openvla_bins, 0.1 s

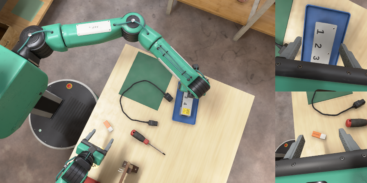R -156 201 955, 34 -48 81, 89 44 -11, 80. L 258 -12 1079, 6 2 100, 98 20 -6, 88. Camera 1120, -1 -22 -98

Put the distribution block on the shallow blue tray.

128 128 128 128 128 128 185 122 125 114 128 128 128 204
